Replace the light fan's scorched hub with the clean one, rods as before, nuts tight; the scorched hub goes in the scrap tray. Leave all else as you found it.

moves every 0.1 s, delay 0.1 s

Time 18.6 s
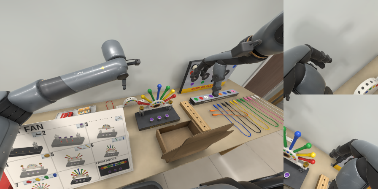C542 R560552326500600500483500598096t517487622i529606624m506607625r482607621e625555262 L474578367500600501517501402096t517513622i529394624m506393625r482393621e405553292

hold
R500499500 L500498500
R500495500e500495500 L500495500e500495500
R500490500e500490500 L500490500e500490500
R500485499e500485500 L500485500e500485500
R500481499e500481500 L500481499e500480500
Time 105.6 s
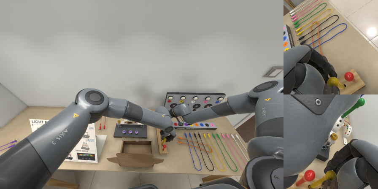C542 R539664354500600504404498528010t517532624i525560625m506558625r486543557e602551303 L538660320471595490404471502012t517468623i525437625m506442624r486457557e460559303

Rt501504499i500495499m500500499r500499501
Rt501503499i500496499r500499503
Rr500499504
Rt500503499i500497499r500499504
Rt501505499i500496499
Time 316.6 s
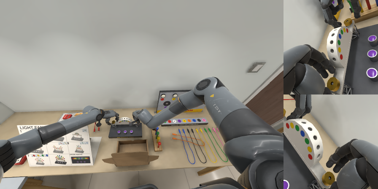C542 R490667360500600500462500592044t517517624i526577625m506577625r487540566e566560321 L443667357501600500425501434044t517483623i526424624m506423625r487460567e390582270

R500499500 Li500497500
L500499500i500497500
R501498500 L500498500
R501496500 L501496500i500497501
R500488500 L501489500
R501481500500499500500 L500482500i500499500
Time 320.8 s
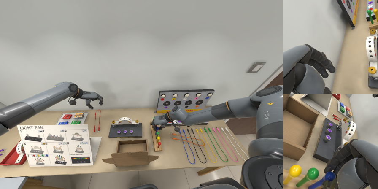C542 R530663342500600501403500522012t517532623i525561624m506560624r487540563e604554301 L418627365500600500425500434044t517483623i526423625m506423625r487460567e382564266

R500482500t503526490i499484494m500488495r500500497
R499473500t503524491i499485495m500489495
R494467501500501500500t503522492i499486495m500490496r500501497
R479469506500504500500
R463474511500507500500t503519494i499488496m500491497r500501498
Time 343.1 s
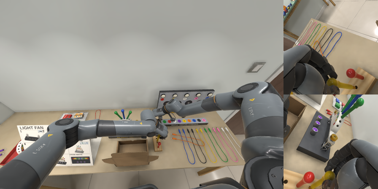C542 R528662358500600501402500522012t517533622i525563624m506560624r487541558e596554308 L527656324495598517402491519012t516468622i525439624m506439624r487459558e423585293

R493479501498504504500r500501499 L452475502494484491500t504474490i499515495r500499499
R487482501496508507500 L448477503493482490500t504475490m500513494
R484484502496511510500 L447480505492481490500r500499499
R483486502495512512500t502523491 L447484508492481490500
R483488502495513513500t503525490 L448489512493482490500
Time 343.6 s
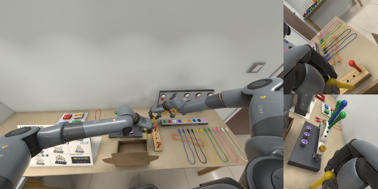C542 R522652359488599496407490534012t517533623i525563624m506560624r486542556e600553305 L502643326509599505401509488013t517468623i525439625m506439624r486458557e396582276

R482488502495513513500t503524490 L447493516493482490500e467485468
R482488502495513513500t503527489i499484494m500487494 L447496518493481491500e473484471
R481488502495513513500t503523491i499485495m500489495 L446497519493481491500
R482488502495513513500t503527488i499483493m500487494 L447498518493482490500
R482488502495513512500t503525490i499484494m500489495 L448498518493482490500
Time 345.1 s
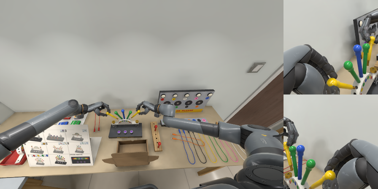C542 R495639360436577498453463580011t516533622i525562624m506559623r486542556e604589288 L438639357550586501452529417013t517468623i525439625m506439624r486458556e381578256

hold
Rt504523491i499485495m500490496
hold
R499501500t504524490i499484494
R498502499501500501500 L503501498501499501500
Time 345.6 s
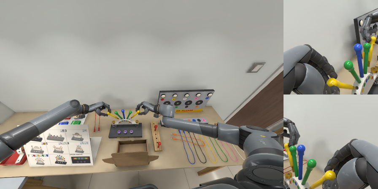C542 R495640361436577498453463580011t517533622i525562624m506559624r486542556e604590288 L438639357550587501452529417013t517468623i525439625m506439624r486458556e381578256

R497504497501501501500 L506502496
R497505495501501502500t503523491 L506502496501499501500
R497505495501501502500 L504503499
R496505499 L503504501
R496504501 L503504502
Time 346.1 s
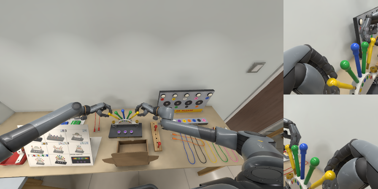C542 R494642359434575500455461580011t516533622i525562624m506559624r486542556e602596284 L441641357549587503453529417013t517468623i525439625m506439624r486458556e381578256

R497504502 L503504501
R497504501 L503504500t502475491i499516494
R497503500
R497503499
hold
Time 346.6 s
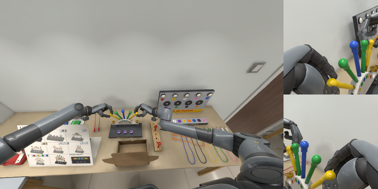C542 R492644360434575500455461580011t516533622i525562624m506559624r486542556e600598285 L442643357549587503453529417013t516469623i525440625m506439624r486458556e381579256

Lt504475491i499513495
Lm500512495
R500500500 Lt504476491
L501500500
R498503500 L503502499
R495505499 L505504499
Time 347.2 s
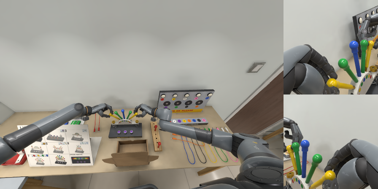C542 R491645360434575500455461580011t516533622i525562624m506559624r486542556e600598285 L442643357549587503453529417013t515469623i525440625m506439624r486458556e382579257

R494507499 L506506500
R494506499t504522491i499485494m500491496 L506507500
R497504500 L504504500t505475491
R499501500
Rt504527488i499483493m500489495
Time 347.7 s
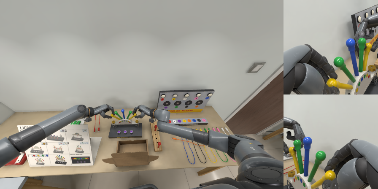C542 R489647359434575500455461580011t517533622i525562624m506559623r486542556e598600285 L444645357549587503453529417013t516469623i525440625m506439624r486458556e382581258

Rt505532485i498480492m500486494
R499501500t504526489i499484494m500489495 Lt503481494i499510496m500509496
Rt501509497i500494498m500496498 Lt501493498i500504499m500503499
Rt500499500i500501500m500501500 Lt500501500i500499500m500499500
Rt500498500i500501500m500502500 L500501500t500501500i500499500
Rt500498500i500502500m500502500 Lt500501500i500498500m500498500
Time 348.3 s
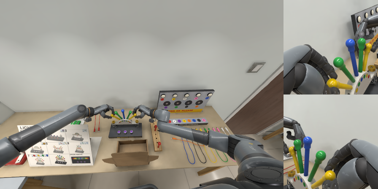C542 R489647359434575500455461580013t516532622i525563624m506560623r486542556e598601284 L445645357549587503453529417016t516471623i525439625m506438624r486458556e382581258

Rt500498500i500502500m500503500 Lt500502500i500498500m500498500
Rt500494500i501506500m500508500r500499502 Lt500505500i501493500m500494500r500501502
Rt500488501i501511500m500514501r500499505 Lt501512500i501488500m500488500r500501505
Rt500488501i501511500m500513501r500499505 Li501487500m500487500r500501505
Rr500499505 Lm500491500r500501505
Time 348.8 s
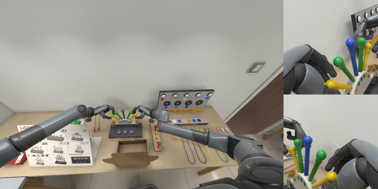C542 R489648359434575500455461581032t516523623i526572624m506571624r487541560e598601284 L445645357549587503453529417033t516479623i526429625m506429624r487459559e382581257

Rr500499505 Lr500501505
Rr500499505 Lr500501505
Rm500501500
hold
R501499500 Lr500500501
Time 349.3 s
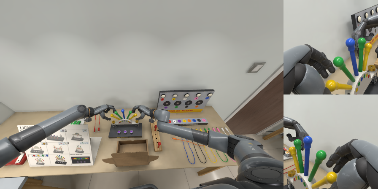C542 R489648359434575500455461580043t516517623i526577624m506577624r487540566e598601284 L445645357549587503453529417044t516484623i526423625m506423624r487460566e382581257

L500499500
R501499500 Lt500499500
R501498500 L499498500
R503497500 L497495499
R506493500 L493488499
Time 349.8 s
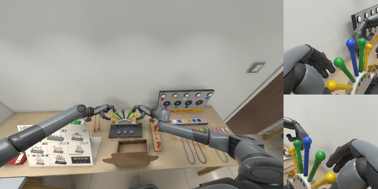C542 R490647359434575500455461580043t516517623i526577624m506577624r487540567e598600284 L444644357549587503453529417044t517483623i526423625m506423624r487460567e382580257

R511489499501500500500 L491482497
R515486499502499498500 L494479488501501501500
R517487498503497496500 L502480477503504501500e488483483
R516494495506493492500 L516486469507510501500e491490482
R515504493508490488500 L530492465509515501500e495499485
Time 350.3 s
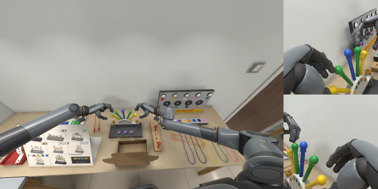C542 R497641358439579501449460576043t516517623i526577624m506577624r487540567e606590286 L445635348548588505447533422044t516483623i526423625m506423624r487460567e377573250

R514509493510488486500 L539497468511518502500e500507492
R515511493511487485500 L544499474513521502500e504513500
R515511493511487485500 L547500477514522502500
R515510492510487485500 L547500477514522502500
R515509491510487485500 L547499477514523502500
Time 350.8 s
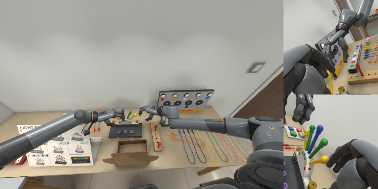C542 R506647354462592507423465553043t516517623i526577624m506577624r487540567e608575292 L468634333546588508421545458044t516483623i526423625m506423624r487460567e379580249

R515510491511488485500 L548499477514523502500
R514511491511488485500 L548500477514522503500e513512519
R514511492511487485500 L547502478514522503500e515511522
R515511492511487485500 L547508479514523503500e520516524
R515511492511487485500 L546515482513522503500e525519525
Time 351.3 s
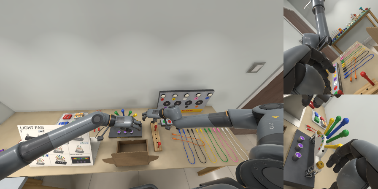C542 R515653351486597522406481527043t516517623i526577624m506577624r487540567e608565296 L494636321546588512411545507044t516483623i526423625m506423624r487460567e388588260

R514511491511487485500 L543523487513520502500e529520525
R515511491511488485500 L540530491512519502500
R515511491510488485500 L537535493511518502500
R513510491509489486500e492484510 L535535495511517502500
R512510493508490488500e492488509 L531534496510515502500
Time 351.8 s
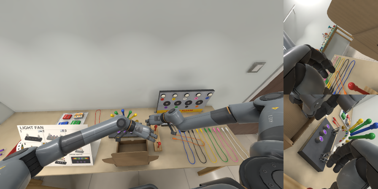C542 R524659346506591540400505503043t516517623i526577624m506577624r487540567e606556300 L516652316547587515419535547044t516483623i526423625m506423624r487460567e406599272

R511511495507492490500 L527531497508512502500
R508513499505494493500 L521526499506508501500
R505514503503497496500 L515520500503504500500
R502509503501499498500 L508511501
L502504500
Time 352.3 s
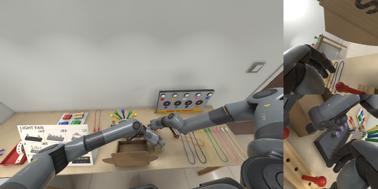C542 R528665347512586549402517494043t516517623i526577624m506577624r487540567e603557302 L526665316548586516426529561044t516483623i526423625m506423624r487460567e419604276

R499500500
hold
R500501500t501503500i500498500m500497500 L500501500t500498500i500503500m500503500
R502507503501500500500t501508500i499492500m500492500 L504507501501500501500t500492500i499509500m500508500
R503513507t500512500i499489500m500488500 L508513502502500501500t500489500i499512500m500512500
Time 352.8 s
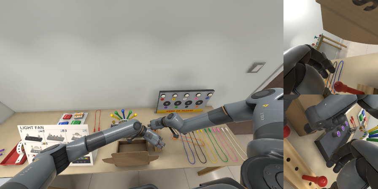C542 R528666347512586549402517494038t517520623i526575624m506574624r487540567e604559302 L527667316547586517426529561039t517481623i526426625m506426624r487460567e420605276

R503514507t500511500i499489500m500488500 L508514502t500489500i499512500m500512500
R501510505t500510500i499489500m500489500 L505510502501499500500t500490500i499506500m500511500
R500505502t500502500i500496500m500495500 L503505501t500492500i499506500m500505500
Rt500498500i500496500m500499500 Lt500501500m500501500
Rt501507498i500497499m500496498 L499501499t502488496i499509497m500508496r500500499
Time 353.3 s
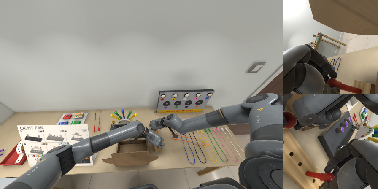C542 R529671350512586549402517494017t517528624i525563625m506562625r487540567e603563302 L529671317547586519425527561016t516470624i525437625m506437625r487460567e423607276

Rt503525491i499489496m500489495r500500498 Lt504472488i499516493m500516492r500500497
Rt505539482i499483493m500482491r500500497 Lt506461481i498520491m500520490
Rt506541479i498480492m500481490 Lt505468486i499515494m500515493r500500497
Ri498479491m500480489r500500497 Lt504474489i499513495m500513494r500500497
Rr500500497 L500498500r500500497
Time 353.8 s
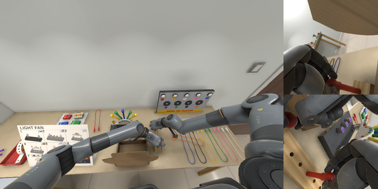C542 R529671350512586549402517494012t517533623i525562624m506561624r487540563e603563302 L529671317547586519425527561013t516468623i525439624m506439624r487460563e423607276

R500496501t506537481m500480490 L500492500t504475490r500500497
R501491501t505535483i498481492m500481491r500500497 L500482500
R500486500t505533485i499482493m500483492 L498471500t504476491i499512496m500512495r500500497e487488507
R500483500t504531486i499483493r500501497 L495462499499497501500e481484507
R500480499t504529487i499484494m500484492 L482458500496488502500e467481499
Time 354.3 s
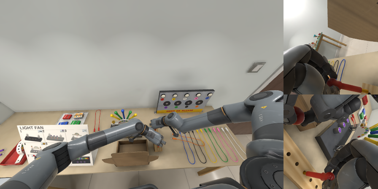C542 R529665350512586549402517494012t517533623i525562624m506561624r487540559e603558302 L528659317546587519424527559013t517468623i525439624m506439624r487460559e417602278

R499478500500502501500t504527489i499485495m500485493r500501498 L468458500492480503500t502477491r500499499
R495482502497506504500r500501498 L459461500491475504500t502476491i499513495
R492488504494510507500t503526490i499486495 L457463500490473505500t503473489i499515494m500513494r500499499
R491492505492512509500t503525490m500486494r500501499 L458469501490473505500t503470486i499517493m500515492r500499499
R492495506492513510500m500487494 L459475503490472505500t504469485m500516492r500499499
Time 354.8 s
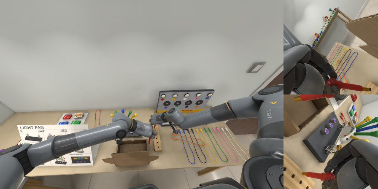C542 R526657351510591541401508507012t517532623i525562625m506561624r487542556e605554301 L507639317530593521405527516012t517468622i525439624m506440624r487459557e395591268

R492496506492514510500t503524491i499487495r500501500 L459481505490471505500t504468485i499517493r500498499
R491496506492514510500 L460487507489471505500t504467485i499518493m500516492
R490496506492513511500 L462494510489471505500t504467484
R491497505492513511500 L464498512490471505500t504468485
R492497506492514510500t503526490i499487495 L466500514490471505500t503470486i499517493m500515493
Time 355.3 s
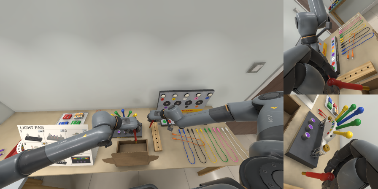C542 R521655353499597525406491532013t517532623i525561624m506561624r486543556e607560299 L486632321511598514410516460012t517468622i525439624m506440624r486457556e386590254

R492496506492514510500 L466501515489471505500
R491496505492514510500t503527489i499486495m500486493 L465501516489472503500t503472487i499516493m500514493
R491497505492514510500 L464500516490472501500
R491497505492514510500 L463500515490471497500t502475489i499514494m500513494
R492496505492513510500 L461500515491471495500t502477491i499513495m500511495
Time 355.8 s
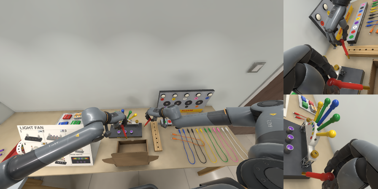C542 R516654356485598511420482557012t516532623i525561624m506561624r486543556e607567296 L466632328506600497444501417012t517468622i525439624m506440623r486457556e383590248

R492496505492513511500 L460501516492472493500t501478492i499512496
R492497505492514510500 L462502516493472491500t502475490i499514495m500512495
R492497505492514510500 L463506517493472491500t502476491i499513496m500511496
R491496505492513510500 L465509519493472491500
R492497505493513510500 L468514522493472491500m500512495
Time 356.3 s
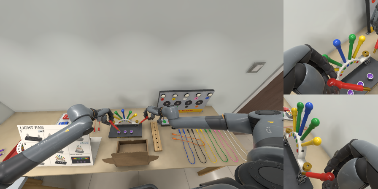C542 R511652358468595501441479578012t516532623i525561624m506561624r486543556e608575293 L446634338526596491494493400012t517468622i525439624m506439624r486457556e382591241

R492498505493513510500 L470518525493472491500t502473489i499515494m500513493
R493498504493512509500 L473522527492472491500t502476491i499513495m500512494
R494498504494511508500 L475524527493473491500t503474489i499515494m500513493
R492500503495509506500e496512497 L478523525494476492500t504470487i499516494m500515493
R491502502496507505500e494511500 L483520521495479494500t504468485i499516493m500516492
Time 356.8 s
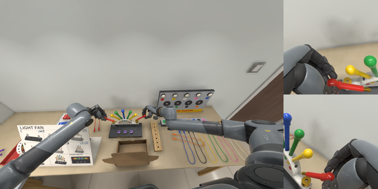C542 R506651360453588498463482591012t516532623i525561624m506561624r486543556e606584290 L432646352546589497540476411012t516468622i525440624m506440624r486457556e389599245

R490503501498504503500 L494516515497485496500i499517493
R490504499499502502500 L505514509498492498500
R494502499 L506508504t504468485
L503502501500499500500t503474489i499514495m500513494
Lt503479492i499511496m500511495
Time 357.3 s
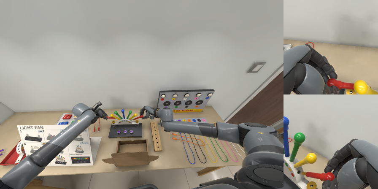C542 R502652360450587498467483593012t516532623i525561624m506561624r486543556e604587290 L431651357550587501552471419012t516468622i525440624m506440624r486457556e393603249

hold
Lt503480492i499511496m500510495
R500500500
hold
Lt503476491i499512495m500512495
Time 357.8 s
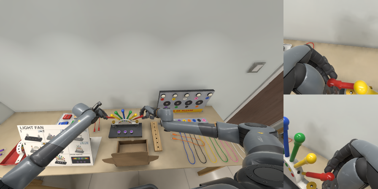C542 R502652361450587498467483593012t516532623i525561624m506561624r486543556e604587290 L431651357550587501552471420013t516469622i525440624m506439624r486457556e393603249

Lt503475490i499513495
Lt503474490
Lm500513494
hold
hold
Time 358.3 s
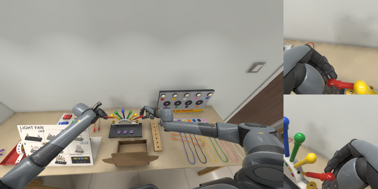C542 R502652361450587498467483593012t516532623i525561624m506561624r486543556e604587290 L431651357550587501552471420012t516468622i525440624m506439624r486457556e393603249

hold
hold
hold
hold
hold
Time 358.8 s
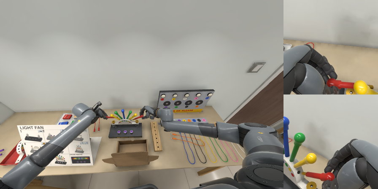C542 R502652361450587498467483593012t516532623i525561624m506561624r486543556e604587290 L431651357550587501552471420012t516468622i525440624m506439624r486457556e393603249

hold
hold
hold
hold
Rt505527489i499485494
hold
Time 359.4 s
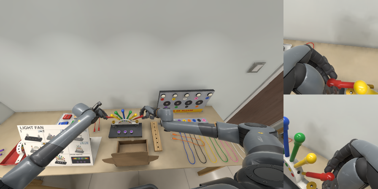C542 R502652361450587498467483593012t516532623i525561624m506560624r486543556e604587290 L431651357550587501552471420012t516468622i525440624m506439624r486457556e393603249

hold
Rt504528489m500486493
hold
Rt504528488
Lt505475490
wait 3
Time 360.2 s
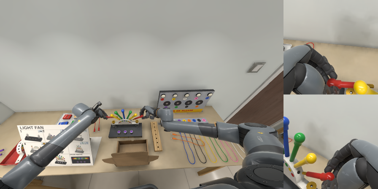C542 R502652361450587498467483593012t517532623i525561624m506560624r486543556e604587290 L431651357550587501552471420012t517468622i525440624m506439624r486457556e393603249

hold
hold
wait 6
Lt503475491
hold
hold
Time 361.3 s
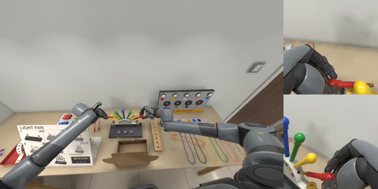C542 R502652361450587498467483593012t517532623i525561624m506560624r486543556e604587290 L431651357550587501552471420012t517468623i525440624m506440624r486457556e393603249

hold
Rt503528489i499484494m500485493 Lt502476491i499512496m500512494
hold
Lt502477491i499511496
Lt503478491
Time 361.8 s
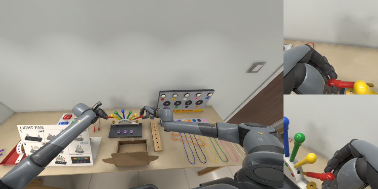C542 R502652361450587498467483593012t517532623i525561624m506560624r486543556e604587290 L431651357550587501552471420012t516468623i525440624m506440624r486457556e393603249

Rt503527489i499485494m500486493 Lt503478492m500511494
hold
Rt503526490i499486495m500487494 Lt503477491m500512494
hold
Lt503476490
hold
